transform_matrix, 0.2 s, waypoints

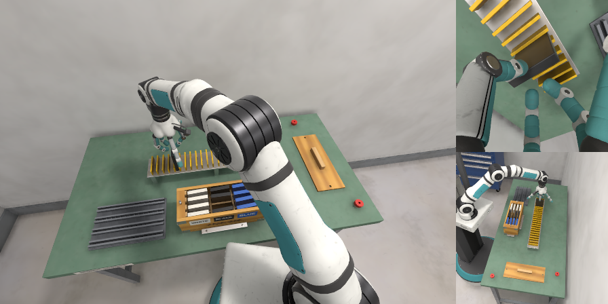R 510 482 202, 0 0 -100, -27 96 0, 28, tips 0 -22 146, 113 -37 129, 13 18 146, -13 18 146, -113 -37 129. Base. Camera 17 198 826, 61 7 -79, 12 -99 0
matrix: -0.963 -0.268 0.000 0.510 -0.268 0.963 0.001 0.482 0.000 0.001 -1.000 0.202; gripper: 0.028; thumb: 0.000 -0.022 0.146; index: 0.113 -0.037 0.129; middle: 0.013 0.018 0.146; ring: -0.013 0.018 0.146; little: -0.113 -0.037 0.129
base: 0.000 0.000 0.000

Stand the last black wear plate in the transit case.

matrix: -0.966 -0.260 -0.002 0.510 -0.260 0.966 0.002 0.482 0.001 0.002 -1.000 0.188; gripper: 0.026; thumb: 0.000 -0.021 0.146; middle: 0.012 0.017 0.146; ring: -0.012 0.017 0.146
